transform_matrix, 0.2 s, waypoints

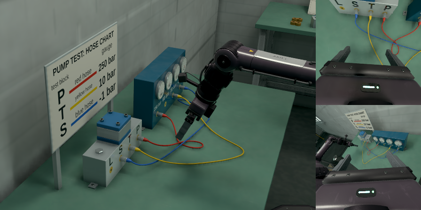R 361 -59 513, 44 75 -50, 66 -64 -38, 110. L 413 528 174, 40 6 -91, 14 -99 0, 110. Base. Camera -76 1661 887, 41 -79 -46, -88 -48 4
right matrix: 0.604 0.664 0.440 0.361 0.165 -0.645 0.746 -0.059 0.780 -0.378 -0.499 0.513; gripper: 0.110
left matrix: 0.905 0.143 0.401 0.413 0.130 -0.990 0.061 0.528 0.406 -0.004 -0.914 0.174; gripper: 0.110
base: 0.000 0.000 0.000

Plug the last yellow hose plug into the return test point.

done
